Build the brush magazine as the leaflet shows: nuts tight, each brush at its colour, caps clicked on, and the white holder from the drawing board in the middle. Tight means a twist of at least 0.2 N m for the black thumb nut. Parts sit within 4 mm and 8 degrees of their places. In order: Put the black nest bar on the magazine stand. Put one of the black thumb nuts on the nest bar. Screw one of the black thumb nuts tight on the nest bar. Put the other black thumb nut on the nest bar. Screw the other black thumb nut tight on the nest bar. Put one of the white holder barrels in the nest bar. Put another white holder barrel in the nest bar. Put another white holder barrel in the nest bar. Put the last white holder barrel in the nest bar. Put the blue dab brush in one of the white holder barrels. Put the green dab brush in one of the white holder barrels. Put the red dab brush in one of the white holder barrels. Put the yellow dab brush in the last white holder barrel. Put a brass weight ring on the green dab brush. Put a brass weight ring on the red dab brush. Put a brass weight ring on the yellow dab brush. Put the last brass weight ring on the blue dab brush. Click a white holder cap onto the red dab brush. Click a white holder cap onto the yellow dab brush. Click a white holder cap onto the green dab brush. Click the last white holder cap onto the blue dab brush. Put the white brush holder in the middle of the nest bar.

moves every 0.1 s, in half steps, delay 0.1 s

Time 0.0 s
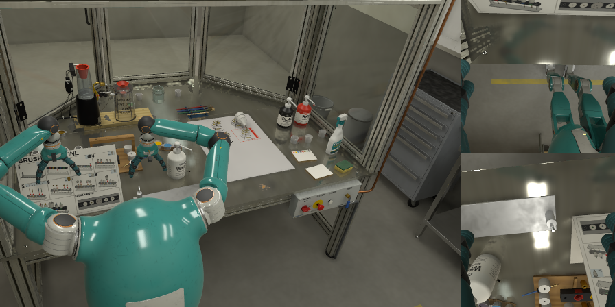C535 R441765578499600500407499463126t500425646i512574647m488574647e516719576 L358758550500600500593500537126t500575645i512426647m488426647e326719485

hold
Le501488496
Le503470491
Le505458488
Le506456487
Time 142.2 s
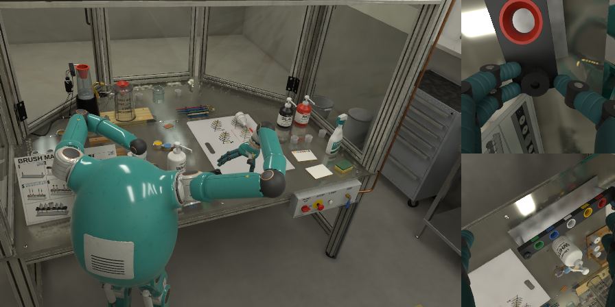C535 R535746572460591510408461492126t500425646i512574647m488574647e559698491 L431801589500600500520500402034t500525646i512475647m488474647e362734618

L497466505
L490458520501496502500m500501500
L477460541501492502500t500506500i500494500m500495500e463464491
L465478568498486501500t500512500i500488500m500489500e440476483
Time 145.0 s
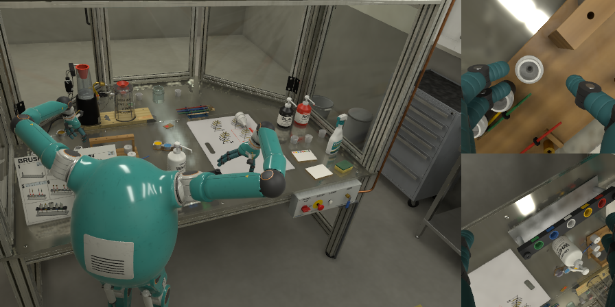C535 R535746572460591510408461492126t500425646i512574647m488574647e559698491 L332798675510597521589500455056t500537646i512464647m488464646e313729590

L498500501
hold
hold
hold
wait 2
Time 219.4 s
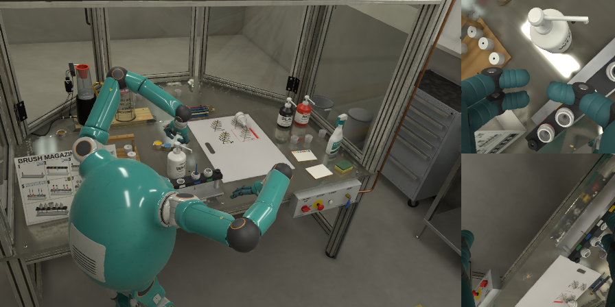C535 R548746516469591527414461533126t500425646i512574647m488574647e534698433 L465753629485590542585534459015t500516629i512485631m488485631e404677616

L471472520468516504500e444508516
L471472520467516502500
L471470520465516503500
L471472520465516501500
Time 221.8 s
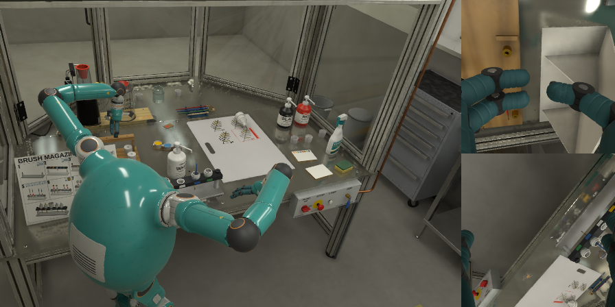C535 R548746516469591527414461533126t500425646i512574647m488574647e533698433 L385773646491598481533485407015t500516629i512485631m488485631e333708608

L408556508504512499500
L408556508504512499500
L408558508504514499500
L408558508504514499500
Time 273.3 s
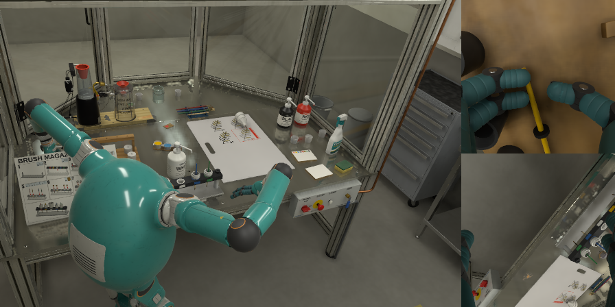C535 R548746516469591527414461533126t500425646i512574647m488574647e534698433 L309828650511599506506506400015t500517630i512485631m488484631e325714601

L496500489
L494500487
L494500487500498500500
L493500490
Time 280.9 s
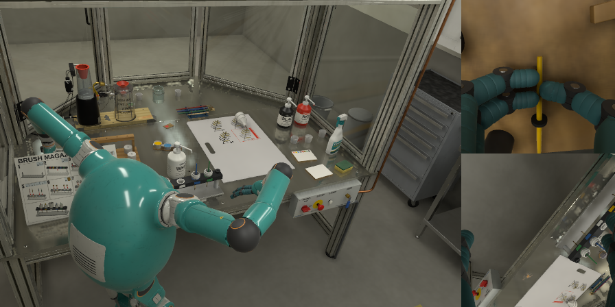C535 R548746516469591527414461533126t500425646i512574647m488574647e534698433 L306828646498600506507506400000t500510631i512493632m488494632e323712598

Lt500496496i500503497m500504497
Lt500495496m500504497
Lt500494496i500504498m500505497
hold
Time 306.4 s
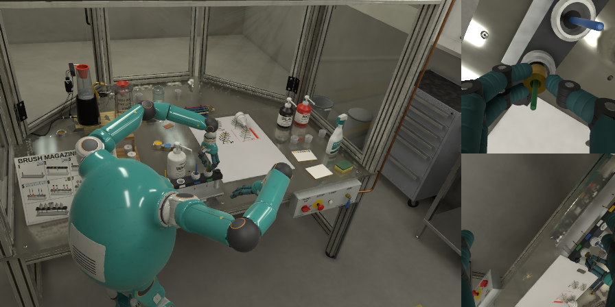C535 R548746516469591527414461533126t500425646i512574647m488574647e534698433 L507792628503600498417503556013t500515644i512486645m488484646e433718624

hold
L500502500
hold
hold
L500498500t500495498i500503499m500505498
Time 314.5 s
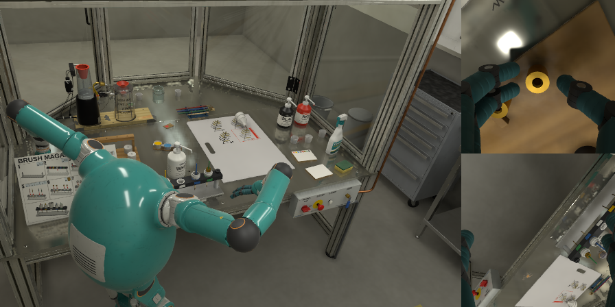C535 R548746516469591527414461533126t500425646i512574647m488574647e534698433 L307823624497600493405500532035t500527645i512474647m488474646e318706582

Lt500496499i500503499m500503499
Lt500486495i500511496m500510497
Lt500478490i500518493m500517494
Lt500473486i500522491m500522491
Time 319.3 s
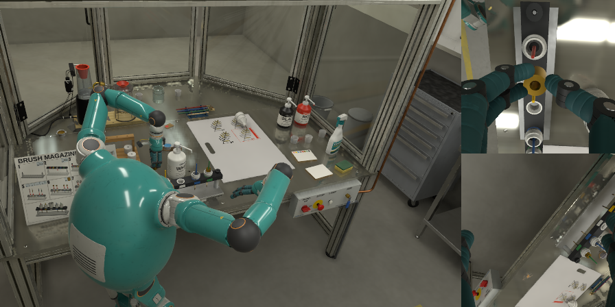C535 R549746516469591527414461533126t500425646i512574647m488574647e534698433 L444772598496600496458502591012t500515645i512488646m488483646e379711634

L486522490499500496500t500492497i500501499m500511496
L497522497t500493497i500500499
L500518500t500494498i500499500m500510497
L500512500t500495498m500509497
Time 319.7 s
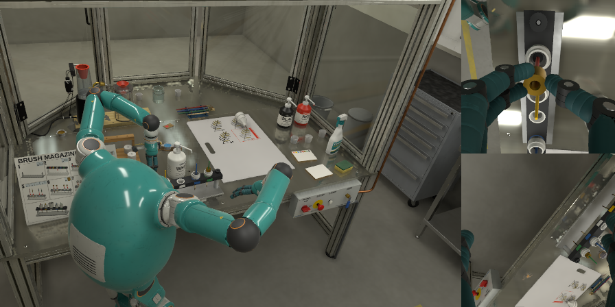C535 R548746516469591527414461533126t500425646i512574647m488574647e534698433 L442777596498600495459503591013t500515645i512488646m488483646e377714634

L500506500t500494498m500512496
Li500501500m500511496
hold
Lm500510497
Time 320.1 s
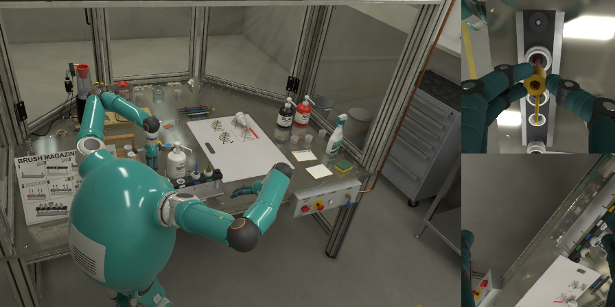C535 R548746516469591527414461533126t500425646i512574647m488574647e534698433 L442778596498600495459503591013t500515645i512488646m488483646e378714635

L500502500t500494498i500499500m500509497
L500516500t500495498
L500532500m500508497
L500546500
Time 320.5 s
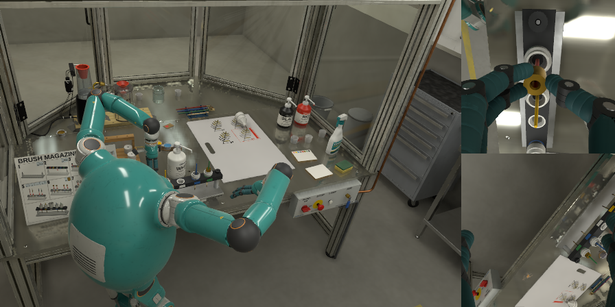C535 R548746516469591527414461533126t500425646i512574647m488574647e534698433 L442781596498600495459503591013t500515645i512487646m488483647e378715635

L502552499m500510496
L500548500t500494498i500501500m500511496
L500536500e503516503
L500524500t500493497e503508501
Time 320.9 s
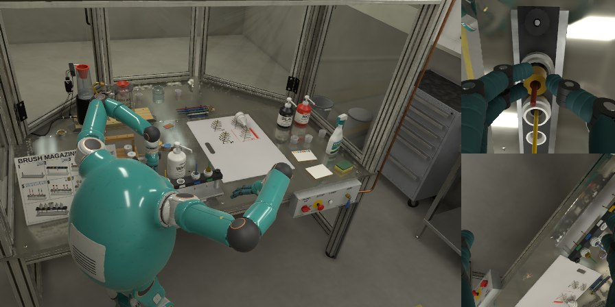C535 R548746516469591527414461533126t500425646i512574647m488574647e534698433 L442792596498600495459503591013t500516645i512487646m488483646e379722636

L500514500e501506502
hold
hold
hold
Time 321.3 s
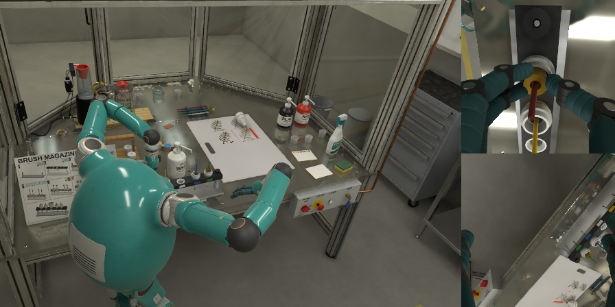C535 R548746516469591527414461533126t500425646i512574647m488574647e534698433 L442794596498600495459503591013t500515645i512487646m488483646e380723636

Lt500496499m500506498
Lt500499500i500501500m500501500
Lt500502500i500498500m500498500
L500498500t500503500i500497500m500497500
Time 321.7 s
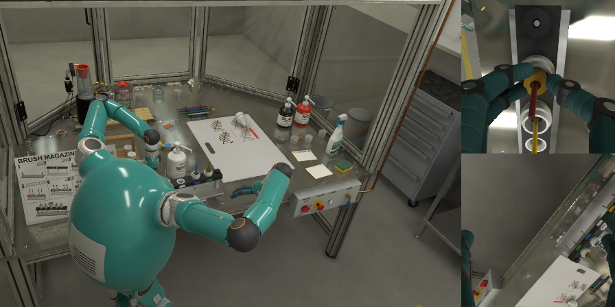C535 R548746516469591527414461533126t500425646i512574647m488574647e534698433 L442794596498600495459503591015t500517645i512487647m488482647e380723636

Lt500504500i500495500m500496500
Lt500506500i500490500m500494500
Li500492500m500496500
Lt500504500m500498500
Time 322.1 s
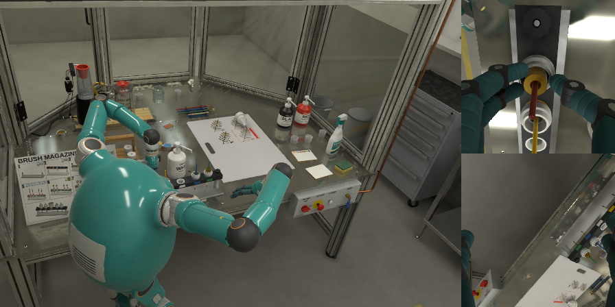C535 R548746516469591527414461533126t500425646i512574647m488574647e534698433 L442794596498600495459503591027t500522645i512479647m488476647e380723636

L500498500
L502484499
L503468501
L503448503
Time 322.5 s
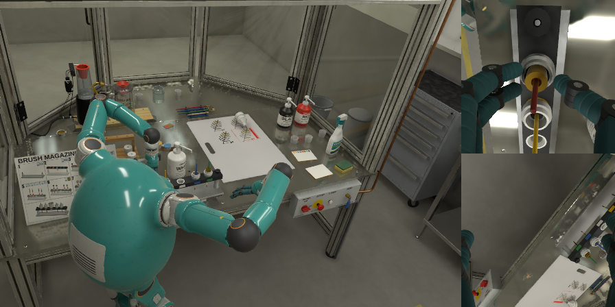C535 R548746516469591527414461533126t500425646i512574647m488574647e534698433 L442790596498600496459503591030t500524645i512477647m488476647e379721636

L502434506498500501500t500502500i500498500m500499500
L490430516495500497500
L472436532493502492500
L455442550489504487500
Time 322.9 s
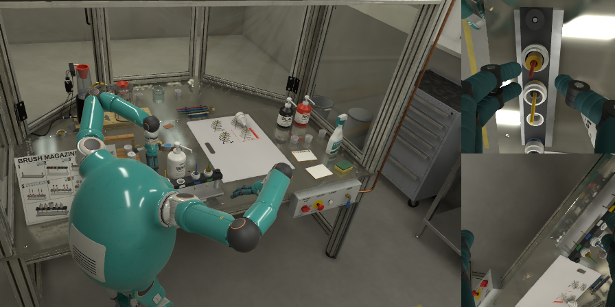C535 R549746516469591527414461533126t500425646i512574647m488574647e534698433 L440775600501600493459507591033t500526645i512475647m488475647e370714633

L440448561487504485500
L435450567484504484500
L436448569484504484500
L436448569486504483500
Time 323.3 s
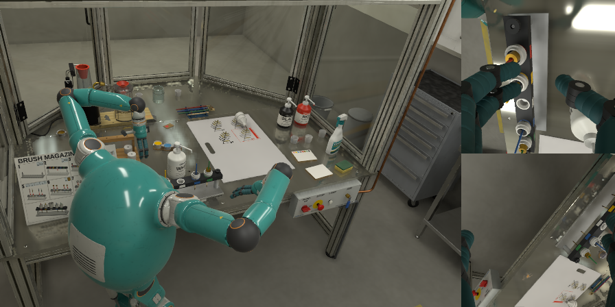C535 R548746516469591527414461533126t500425646i512574647m488574647e534698433 L428765612512598483463520591034t500526645i512475647m488475647e350711624

L436450569486504481500
L434450569486506481500
L433450567488506483500
L434456563489504485500
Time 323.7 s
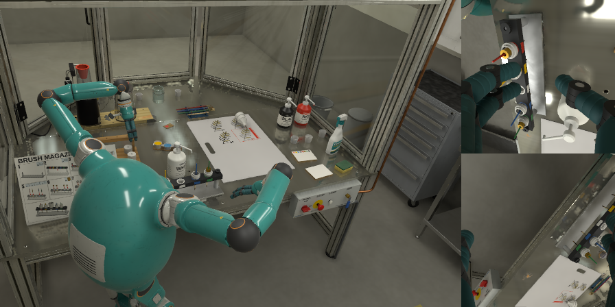C535 R548746516469591527414461533126t500425646i512574647m488574647e534698433 L412752629526592471471536588034t500526645i512475647m488475647e333708609

L434468557491504486500
L431492539498506492500
L427516521
L422542506508504504500
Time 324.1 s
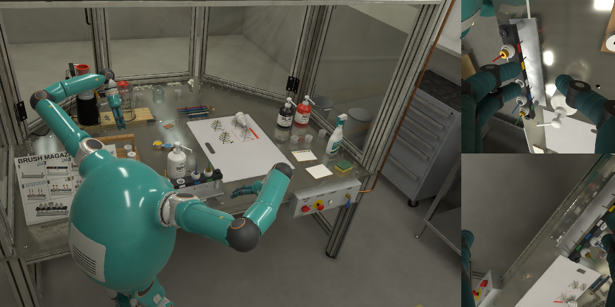C535 R548746516469591527414461533126t500425646i512574647m488574647e534698433 L397750638531589467476541588034t500526645i512475647m488475647e329707603

L419558496511504507500
L419564488513504508500e469490443
L419566488514504510500
L421566489514506510500
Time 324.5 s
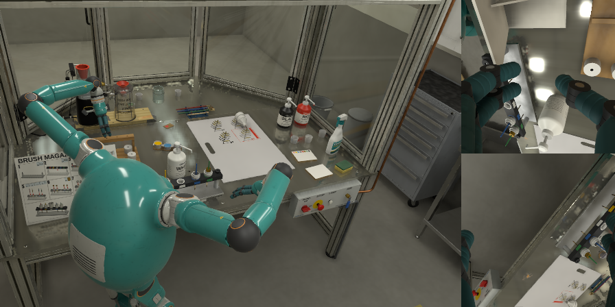C535 R548746516469591527414461533126t500425646i512574647m488574647e534698433 L379763636525593474477532592034t500526645i512475647m488475647e322704590

L419566488512506511500
L419564488514504510500
L419564488514504510500
L419566490514504510500
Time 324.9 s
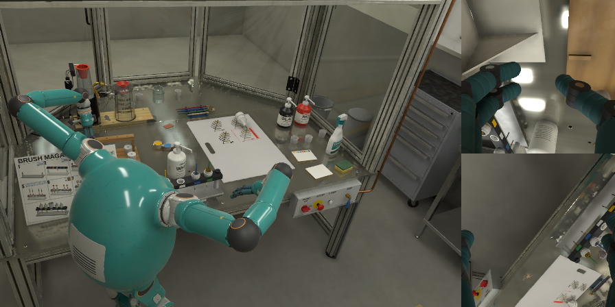C535 R548746516469591527414461533126t500425646i512574647m488574647e534698433 L361778634517597482479521595034t500526645i512475647m488475647e319701580

L421566489512504511500e494496468
L420566488512504511500e493498473
L419564490514506510500e497496476
L417564489514506510500e496496482
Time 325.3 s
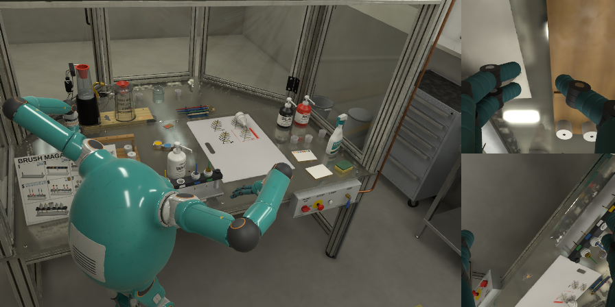C535 R548746516469591527414461533126t500425646i512574647m488574647e534698433 L343793632509599491481510598034t500526645i512475647m488475647e318700574

L420566488512504511500e499500492
L428558491511502509500
L439550492509504508500
L458534494506504506500
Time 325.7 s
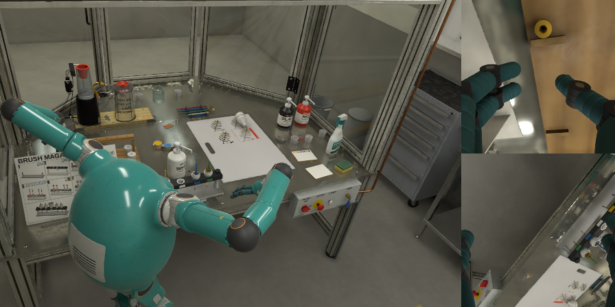C535 R548746516469591527414461533126t500425646i512574647m488574647e534698433 L327806630502600498484502599034t500526645i512475647m488475647e318700573

L473520496504502505500
L489508497
hold
L500500500
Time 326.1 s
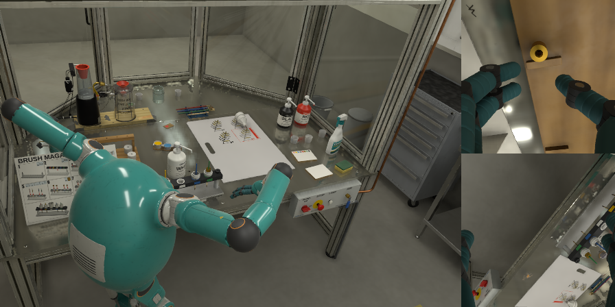C535 R548746516469591527414461533126t500425646i512574647m488574647e534698433 L323808629500600500485500599034t500526645i512475647m488475647e318700573

hold
L498502501
L492512501
L485526500
L485540499
L489548499
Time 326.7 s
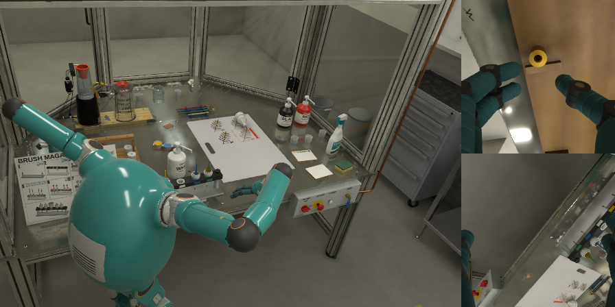C535 R548746516469591527414461533126t500425646i512574647m488574647e534698433 L321812629500600500485500599034t500526645i512475647m488475647e318702577

L494546500
L498538501
L500526500
L500516500t500496500i500504500m500504500
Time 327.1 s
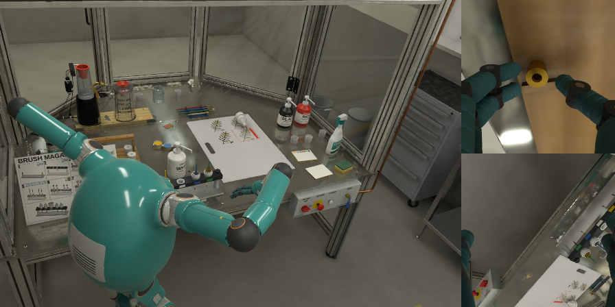C535 R548746516469591527414461533126t500425646i512574647m488574647e534698433 L320821629500600500485500599034t500526645i512475647m488475647e319705583

L500508500t500495500i500505500m500505500
L500504500t500495500i500505500m500505500
Lt500495500i500505500m500505500
Lt500495500i500505500m500505500
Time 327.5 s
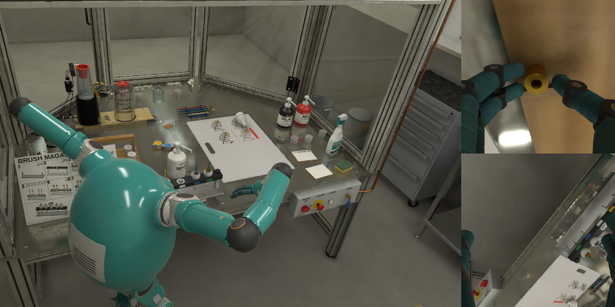C535 R548746516469591527414461533126t500425646i512574647m488574647e534698433 L320823629500600500485500599024t500521645i512479647m488480647e319705584

Lt500497499i500502499m500503499
Lt500488496i500509497m500510497
Lt500498499i500502499m500502499
L500494500t500496499i500503500m500504499
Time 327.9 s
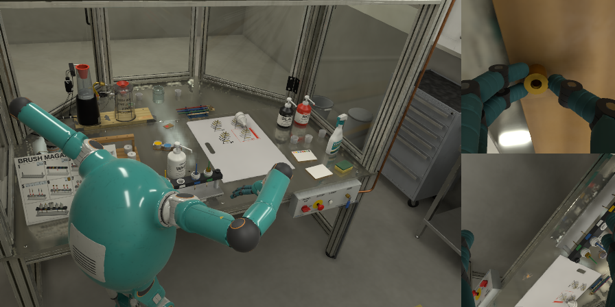C535 R548746516469591527414461533126t500425646i512574647m488574647e534698433 L320823629500600500485500599014t500516644i512485645m488484646e319705584

L502484499t500494498i500505499m500507498e494496481
L504470499t500491496i500507498m500508497
L511460503t500491497
L539458511t500491497m500508498
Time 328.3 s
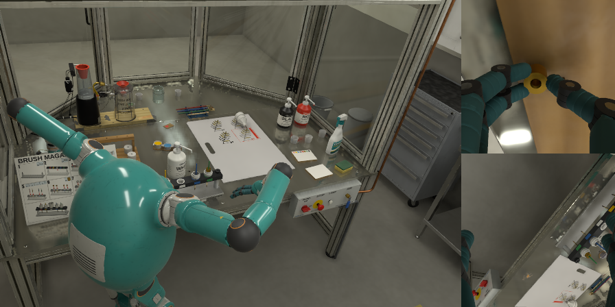C535 R548746516469591527414461533126t500425646i512574647m488574647e534698433 L320819629500600500485500599013t500516644i512486646m488484646e318703579

L571460517t500490497i500507498
L589462522t500490496m500509497
L596464524
L596464526t500493497i500506498m500507497e503510524
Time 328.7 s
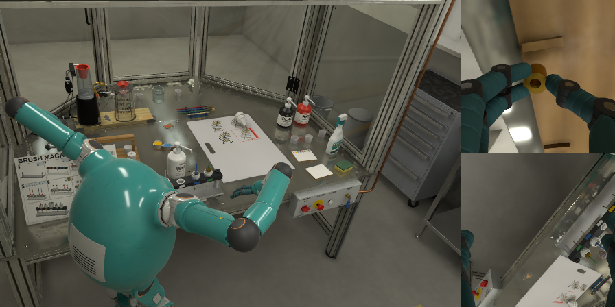C535 R548746516469591527414461533126t500425646i512574647m488574647e534698433 L336810633500600500485500599013t500515645i512485646m488484646e319702581

L596466526t500495498i500504498m500506498e505516530
L596464526t500496499i500503499m500505499
L598466523497500499500
L598464525
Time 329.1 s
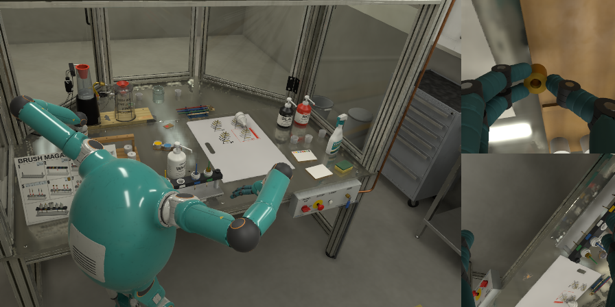C535 R548746516469591527414461533126t500425646i512574647m488574647e534698433 L357802639500600500485500599014t500516645i512485646m488484647e321705588

L596466526m500504498
L596466524500502500500t500496499i500502500m500503499
L596464524t500497499i500501500
L597466520t500498499m500502499
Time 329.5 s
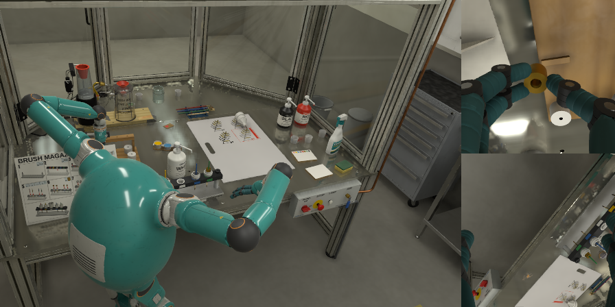C535 R548746516469591527414461533126t500425646i512574647m488574647e534698433 L376796644500600500485501599014t500516645i512485646m488484647e325708598

L594468512t500499499
L593468496i500501499m500501499
L592470479m500502499
L588474461t500496499i500502499m500504499e546504544
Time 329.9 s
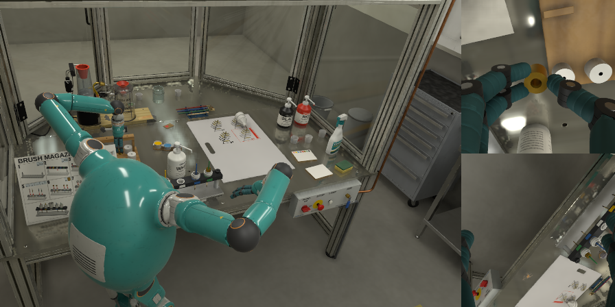C535 R548746516469591527414461533126t500425646i512574647m488574647e534698433 L397788646500600500485501599015t500517645i512485646m488484646e334712611

L587476451t500493498i500504499m500506499e551498542
L587474445t500491497i500506498m500508498
L587476443m500507498
L585476445500502500500t500493498m500506498
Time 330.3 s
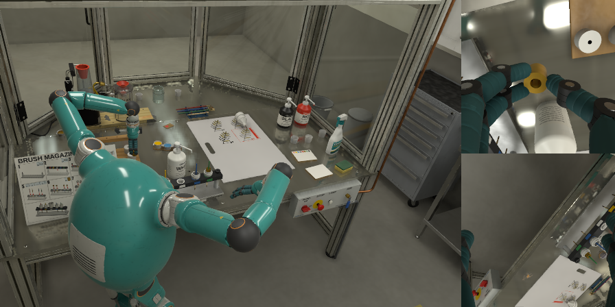C535 R548746516469591527414461533126t500425646i512574647m488574647e534698433 L419782634500600500485500599013t500516645i512485646m488485647e348712623

L585476445t500495499i500504499m500505499
L587476445t500497499i500503499m500504499
L587474445500500500500t500497499i500502499m500503499
L587474445t500498499i500501500m500502499e599488527
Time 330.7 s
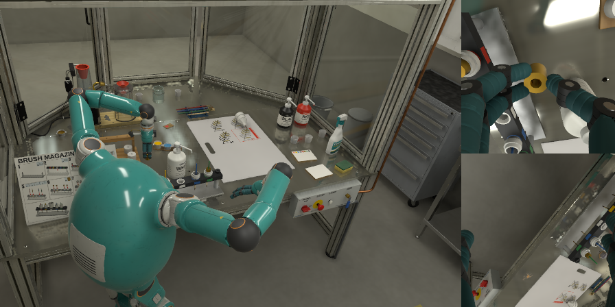C535 R548746516469591527414461533126t500425646i512574647m488574647e534698433 L438777622500600500486500599014t500516645i512485646m488484647e367712632

L585476445t500499500e600484518
L577478450500500500500i500501500
L564482458i500501500m500501500
L543488471i500499500
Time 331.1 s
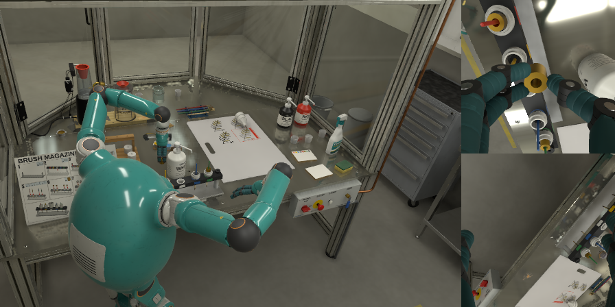C535 R549746516469591527414461533126t500425646i512574647m488574647e534698433 L456772611500600500486499599015t500517646i512485646m488484647e387710634

L526492483
L512496492t500499499m500501499
L504498499i500501500
hold
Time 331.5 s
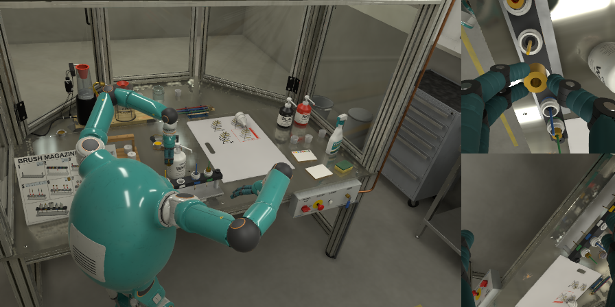C535 R548746516469591527414461533126t500425646i512574647m488574647e534698433 L461770607500600500486500599016t500517646i512484647m488484647e392709634

Lm500502499
Lt500496499i500503499m500503499
Lt500495499m500504499
Li500504499
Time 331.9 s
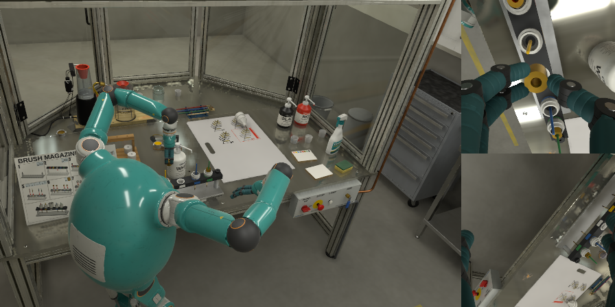C535 R548746516469591527414461533126t500425646i512574647m488574647e534698433 L461770608500600500486500599015t500517645i512484647m488484647e391709634

L500502500i500503499
Lt500497499m500503499
Lt500498499i500502499m500502499
Li500501499
